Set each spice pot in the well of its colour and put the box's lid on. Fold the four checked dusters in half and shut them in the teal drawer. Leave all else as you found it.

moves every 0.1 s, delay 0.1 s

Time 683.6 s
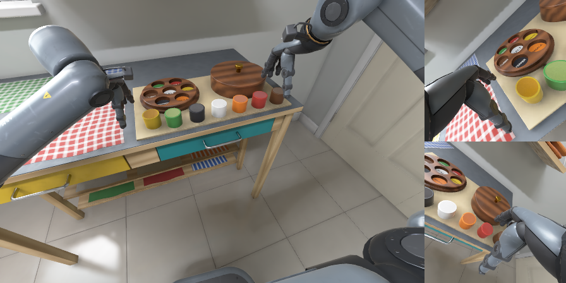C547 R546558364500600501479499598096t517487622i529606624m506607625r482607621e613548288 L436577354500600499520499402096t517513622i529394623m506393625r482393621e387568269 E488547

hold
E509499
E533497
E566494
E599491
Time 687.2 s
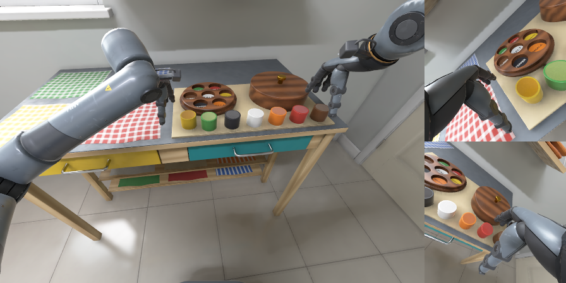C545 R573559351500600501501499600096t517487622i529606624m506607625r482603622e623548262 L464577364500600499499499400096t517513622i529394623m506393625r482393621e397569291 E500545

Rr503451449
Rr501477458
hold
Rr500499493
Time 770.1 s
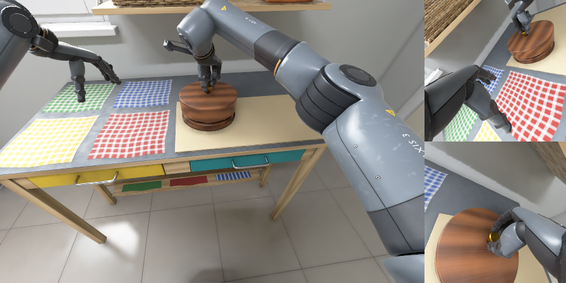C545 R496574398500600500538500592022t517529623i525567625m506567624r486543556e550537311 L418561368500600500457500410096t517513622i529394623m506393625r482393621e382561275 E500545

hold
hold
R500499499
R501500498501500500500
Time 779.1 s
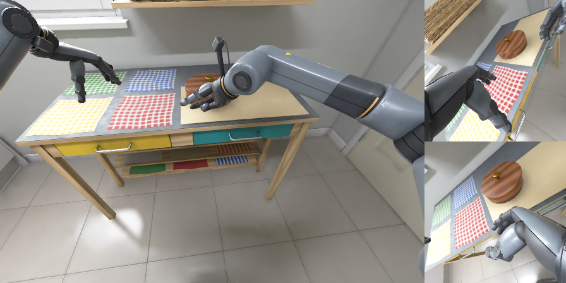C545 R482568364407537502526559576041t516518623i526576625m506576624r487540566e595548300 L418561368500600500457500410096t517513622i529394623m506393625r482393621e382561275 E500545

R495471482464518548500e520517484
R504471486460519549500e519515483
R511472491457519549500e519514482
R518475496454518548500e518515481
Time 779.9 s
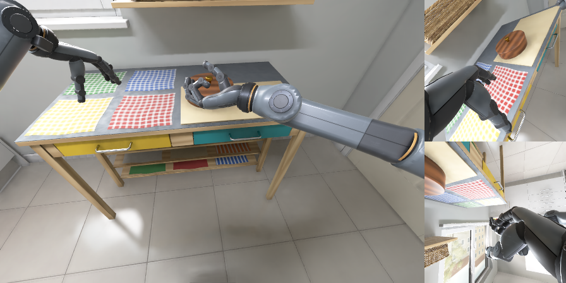C545 R494546360451458577422559482041t516518623i526576625m506576624r487540566e610558285 L418561368500600500457500410096t517513622i529394623m506393625r482393621e382561275 E500545

R538510508454517546500e513512479
R538516506456517545500e511508480
R537521504458518544500e511506480
R536525501461518542500e509505481
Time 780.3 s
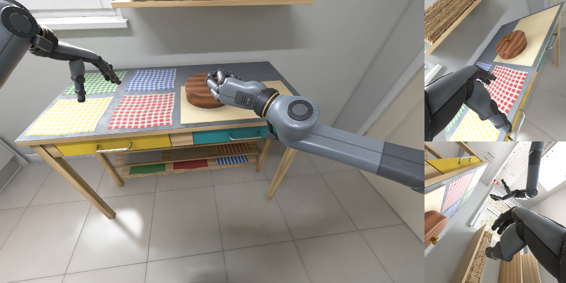C545 R512552364489502599402482489041t516518623i526576625m506576624r487540566e616562276 L418561368500600500457500410096t517513622i529394623m506393625r482393621e382561275 E500545

R534529498464519539500e509502482
R531530496468519536500e508499484
R529530494471519532500e507498485
R526529492475519528500e505501487
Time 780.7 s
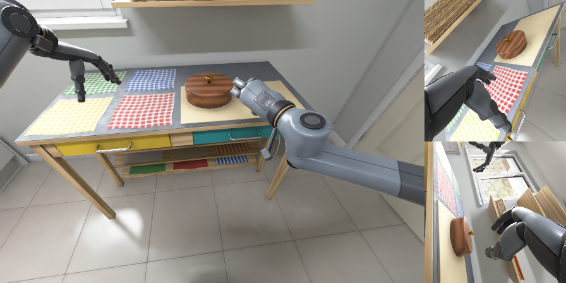C545 R526566362499550587431437536041t516518623i526576625m506576624r487540566e620562267 L418561368500600500457500410096t517513622i529394623m506393625r482393621e382561276 E500545

R524528491478519525500e505500488
R521525490481517521500e504498490
R517522490484515518500e504498491
R513518491488513514500e502497495
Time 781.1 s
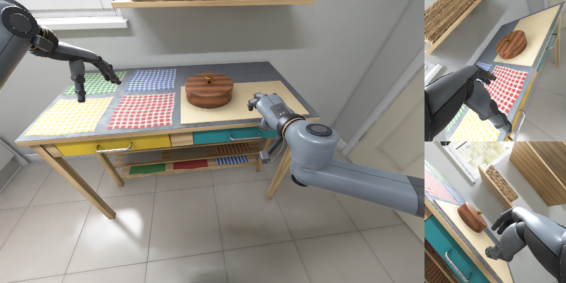C545 R536579358496574567470435570041t516518623i526576625m506576624r487540566e623562262 L418561368500600500457500410096t517513622i529394623m506393625r482393621e382561275 E500545

R511514493491510510500e502498495
R508510494493507507500
R505506496495505504500
hold
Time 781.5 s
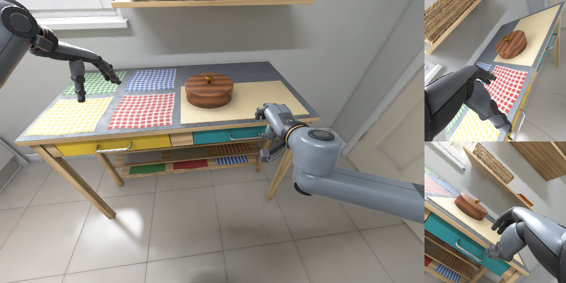C545 R540585354493581558489442581041t516518623i526576625m506576624r487540566e624561259 L418561368500600500457500410096t517513622i529394623m506393625r482393621e382561276 E500545

hold
R500507501504500500500t500502500i500498500m500499500
R500514503507500501500t500505500i500495500m500495500
R500521504510500501500
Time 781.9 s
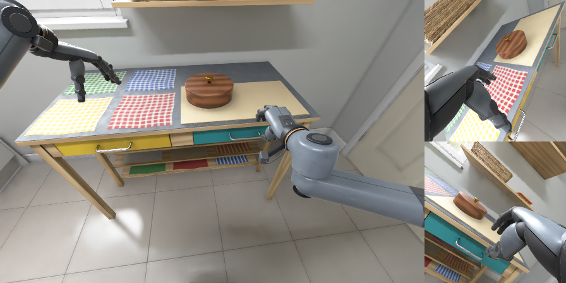C545 R541587355493580560491440579040t517519623i526575625m506575624r487540566e624563259 L418561368500600500457500410096t517513622i529394623m506393625r482393621e382561276 E500545

R499526505512500501500i500498500m500499500
R499529506514500502500t501512498i500494499m500495499r500500498e492533492
R499530507514500502500t500501500i500498500m500499500r500500501
R498531508514499502500t501508498i500495499m500495499r500500499
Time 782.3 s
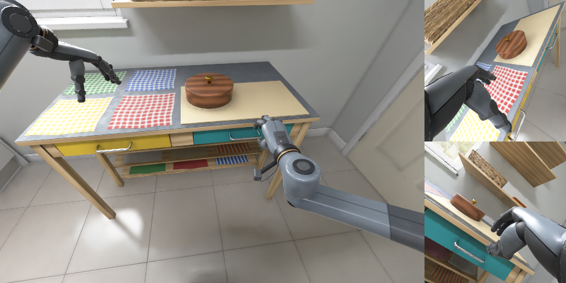C545 R540598358492567574492426567026t517527623i526569624m506570624r487540566e621576256 L418561368500600500457500410096t517513622i529394623m506393625r482393621e382561275 E500545

R498531511513499502500t500495501i500502500m500501501r500500501
R498532515512500501500e485526504
R497532518510500501500
R497528519509499501500m500501500
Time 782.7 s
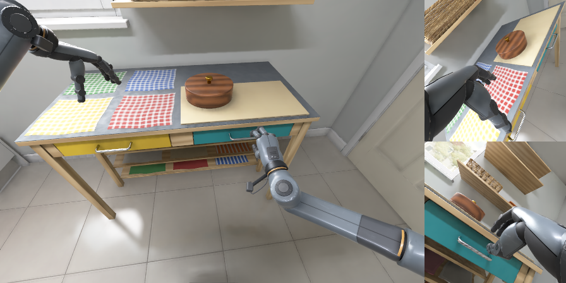C545 R539611364491552585494415552029t517524623i526569624m506570625r487540566e615589255 L418561368500600500457500410096t517513622i529394623m506393625r482393621e382561276 E500545

R497525518507499501500
R498519514506500501500
R499514510504500500500
R500507506
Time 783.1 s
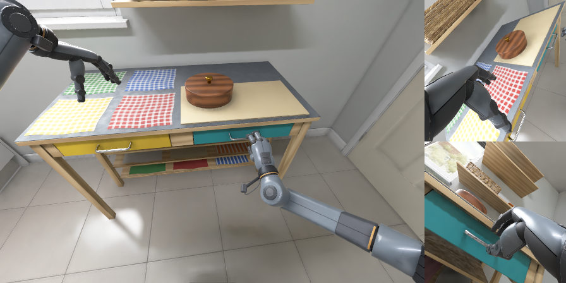C545 R538621371490543590495410543030t517523624i526570624m506570625r487540566e608596260 L418561368500600500457500410096t517513622i529394623m506393625r482393621e382561275 E500545

hold
hold
hold
hold
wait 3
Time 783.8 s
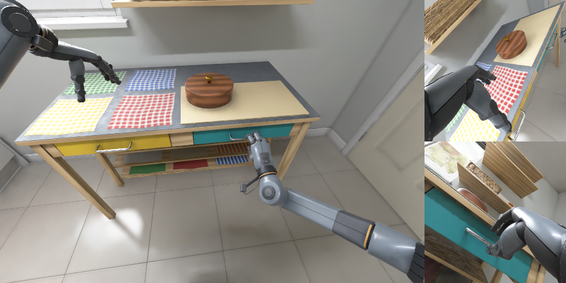C545 R539622372490542590494409542030t517523624i526570624m506570625r487540566e607597261 L418561368500600500457500410096t517513622i529394623m506393625r482393621e382561275 E500545

R500502504
R499504509
R497505514
R497506517
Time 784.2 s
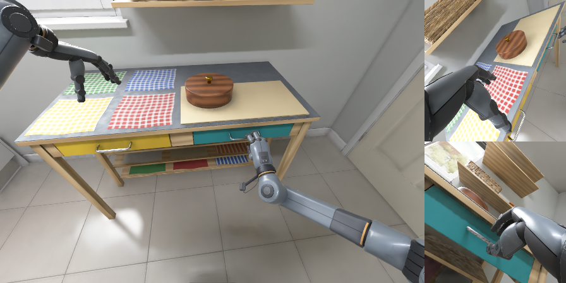C545 R538623375490542590494409542030t517523624i526570624m506570625r487540566e606597263 L418561368500600500457500410096t517513622i529394623m506393625r482393621e382561276 E500545

R497507518
R497507518
R498505514
R499503509
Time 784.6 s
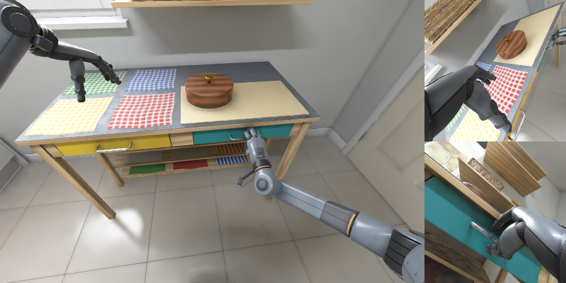C545 R537626383490542590495409542030t517523624i526570624m506570625r487540566e601599268 L418561368500600500457500410096t517513622i529394623m506393625r482393621e382561276 E500545

R499502504500500500500
hold
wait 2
Rt500506500i500496500m500495500
hold
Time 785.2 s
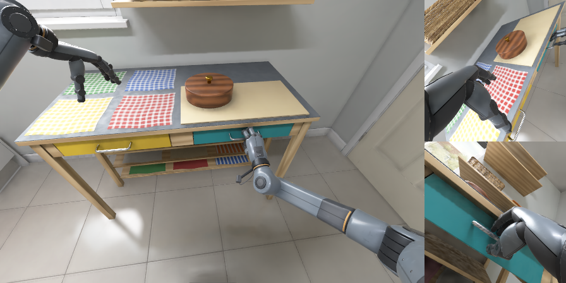C545 R537626384489542590495409542030t517523624i526570624m506570625r487540566e600599270 L418561368500600500457500410096t517513622i529394623m506393625r482393621e382561275 E500545

Rm500495500
Rt500504500i500496500m500495500
Rt500504500i500496500m500495500
Rt500504500i500496500m500495500
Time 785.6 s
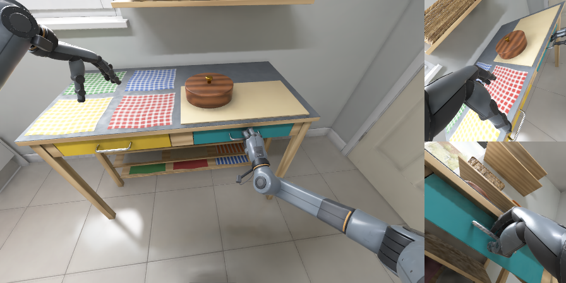C545 R537626384489542590495409542019t517529624i525566624m506564625r487540566e600599270 L418561368500600500457500410096t517513622i529394623m506393625r482393621e382561276 E500545

Rt500504500i500496500m500495500
Rt500504500i500496500m500495500
Rt500504500i500496500m500495500
Rt500505500i500496500m500495500
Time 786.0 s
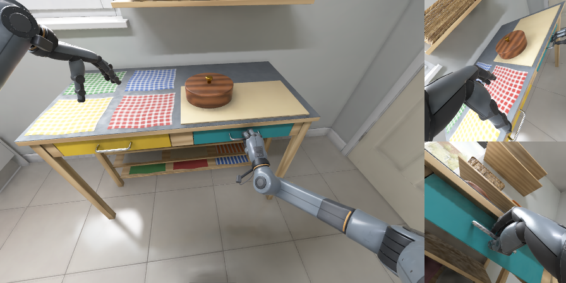C545 R537626384490542590495409542009t517534624i525561624m506558625r487540566e600599270 L418561368500600500457500410096t517513622i529394623m506393625r482393621e382561276 E500545

Rt500505500i500496500m500495500
Rt500505500i500496500m500499499
Rt500500499i500495500m500500499
Rt500503499i500499500m500497499
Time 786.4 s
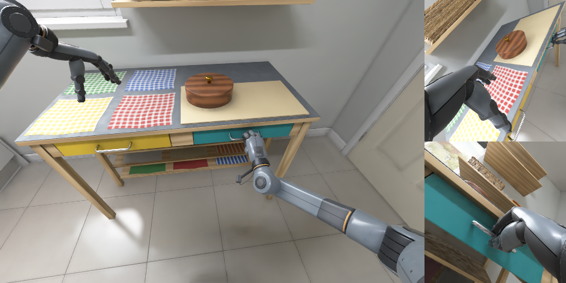C545 R537626384490542590495409542001t517538624i524556625m506554625r487540566e600599270 L418561368500600500457500410096t517513622i529394623m506393625r482393621e382561275 E500545

Rt501514495i500495498m500491497r500500499
Rt503526490i499490495m500486494r500500497
R500499499t504532484i499485493m500484491
Rr500500497
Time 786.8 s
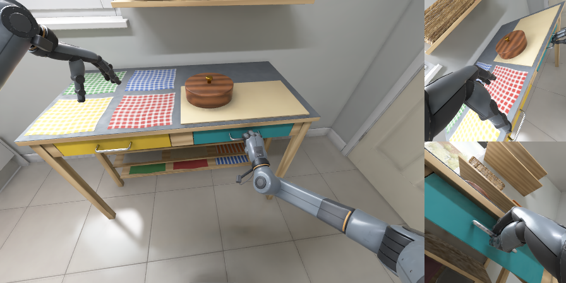C545 R537627384490543590495410542000t517541623i524554624m506552625r487540565e599599270 L418561368500600500457500410096t517513622i529394623m506393625r482393621e382561275 E500545

Rt505528486r500500497
Ri499486494
Rr500500497
Rr500500497
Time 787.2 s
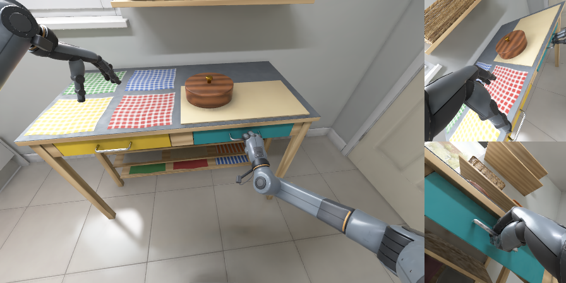C545 R537627384489543590494410542000t517543622i524553624m506550624r487540562e599599269 L418561368500600500457500410096t517513622i529394623m506393625r482393621e382561275 E500545

hold
R501495497m500488493r500501498
R501495496
R501495495
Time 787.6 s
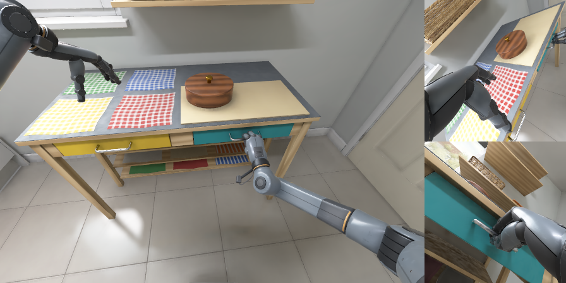C545 R537627384489543590494410543000t517543622i524553624m506549624r487541559e600599269 L418561368500600500457500410096t517513622i529394623m506393625r482393621e382561275 E500545

R501495494i499486493r500501499
R501495493
R501495494
R501495495
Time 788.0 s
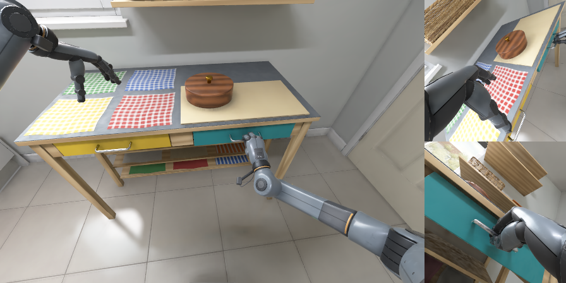C545 R537627382489543590494410543000t517543622i524553623m506549624r487542557e600599268 L418561368500600500457500410096t517513622i529394623m506393625r482393621e382561275 E500545

hold
hold
hold
R501495496i499488495r500501499
R501495491
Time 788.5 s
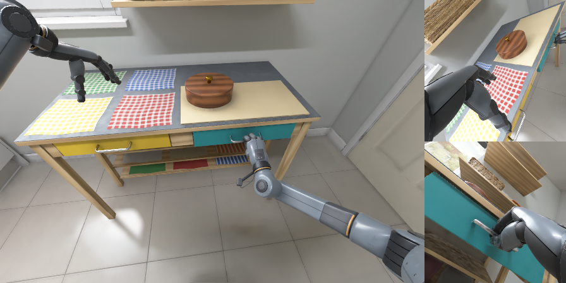C545 R537627381489543590495410543000t517543622i524553623m506549623r487542557e601599267 L418561368500600500457500410096t517513622i529394623m506393625r482393621e382561275 E500545

R502495486
R503495482
R503496480
R503496478
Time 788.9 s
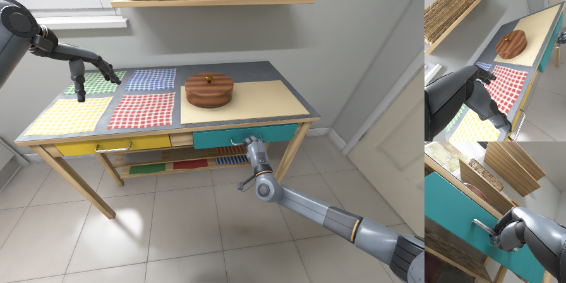C545 R538627376489543590494410543000t517543622i524553624m506549624r486543556e603599264 L418561368500600500457500410096t517513622i529394623m506393625r482393621e382561275 E500545

R503496478
R503496477
R503496477
R503496477
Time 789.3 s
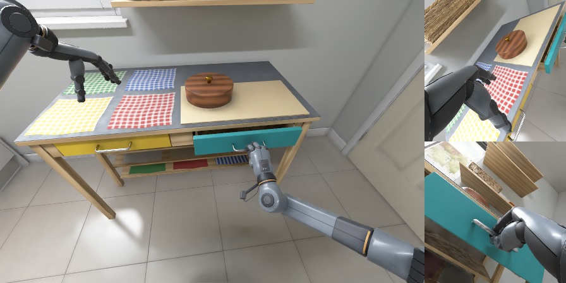C545 R539627367489543590494410542000t517543622i524553624m506549624r486543556e607598258 L418561368500600500457500410096t517513622i529394623m506393625r482393621e382561275 E500545

R503496478
R503496478
R503496477
R503496477
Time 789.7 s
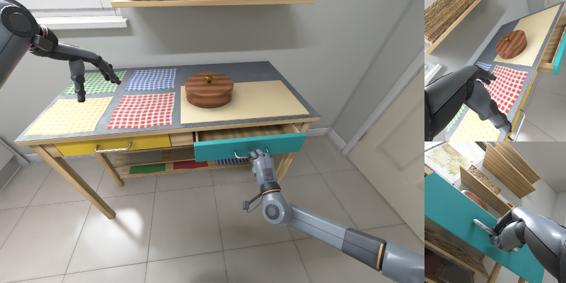C545 R540627358489543590494410542000t517543622i524553623m506549623r486543556e610597252 L418561368500600500457500410096t517513622i529394623m506393625r482393621e382561275 E500545

R503496477501500500500
R503497477
R503497479501501501500
R502497480
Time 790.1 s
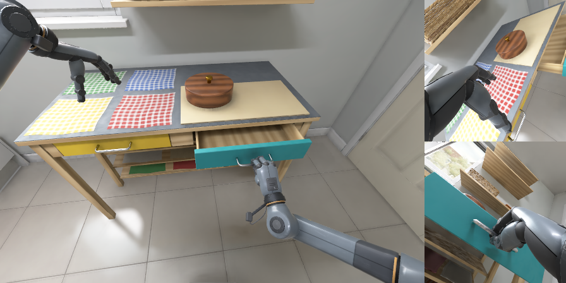C545 R541627349489542590494409542000t517543622i524553623m506549623r486543556e613595247 L418561368500600500457500410096t517513622i529394623m506393625r482393621e382561275 E500545

R502497483501500500500
R502497486
R501497491
hold
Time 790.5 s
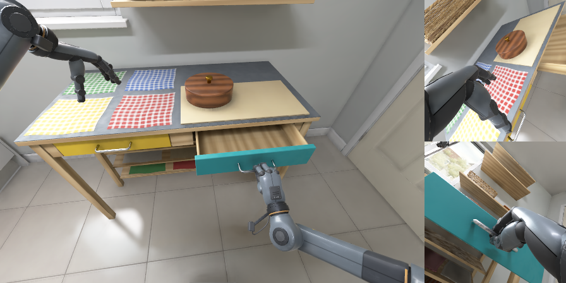C545 R542627343490541591495409541000t517543622i524553623m506549623r486543556e614594243 L418561368500600500457500410096t517513622i529394623m506393625r482393621e382561275 E500545

hold
R500497498
hold
R500497497
R501497494
R501497492
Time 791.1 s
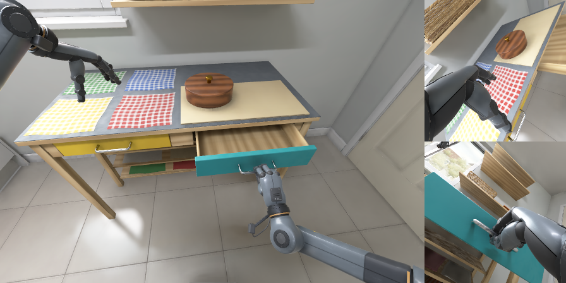C545 R542627342490541591495409541000t517543622i524553623m506549623r486543556e614594243 L418561368500600500457500410096t517513622i529394623m506393625r482393621e382561275 E500545

R501497492
R501497493
R501497492
R501497492
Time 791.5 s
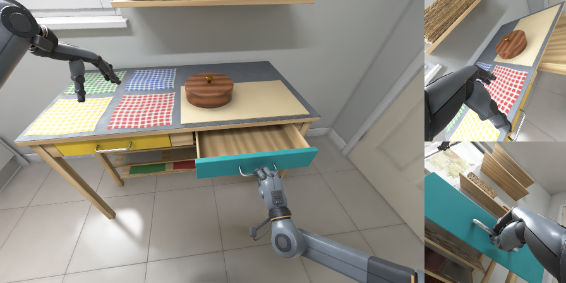C545 R542627339490541591495409541000t517543622i524553623m506549623r486543556e615593241 L418561368500600500457500410096t517513622i529394623m506393625r482393621e382561275 E500545

R501497492
R501497492
R501497492
R501497492
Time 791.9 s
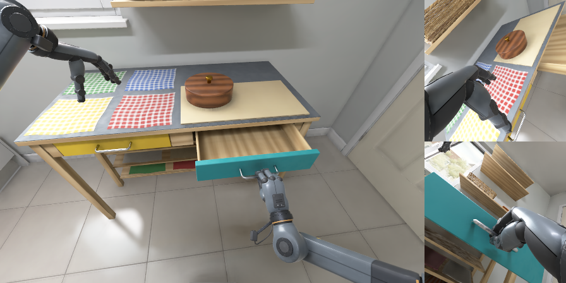C545 R542627337490541591495409541000t517543622i524553623m506549623r486543556e616592240 L418561368500600500457500410096t517513622i529394623m506393625r482393621e382561275 E500545

R501496492
R501496492
R501497493
R501497493
